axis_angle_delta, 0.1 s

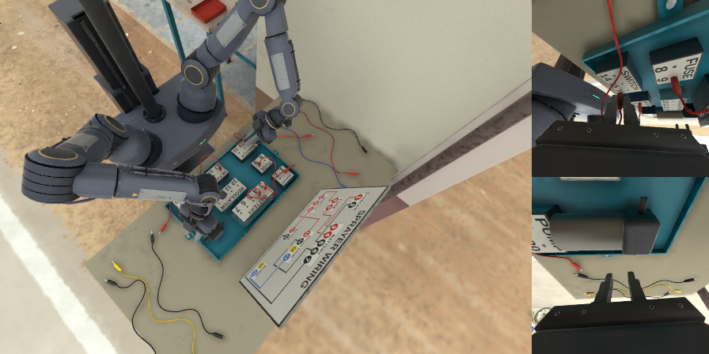R 455 -211 91, 5 -47 -88, 100 10 0, 26. L 332 161 83, -34 -59 -73, 87 -50 0, 10. Base. Camera 689 -186 946, -22 31 -93, 73 68 5

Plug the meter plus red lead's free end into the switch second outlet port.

right position: -1.6 -0.6 -0.5; rotation: -0.06 0.18 0.98 0.3
left position: 0.1 -0.2 -0.3; rotation: -1.00 -0.10 -0.01 0.5; gripper: 0.0
base: 0.0 0.0 0.0
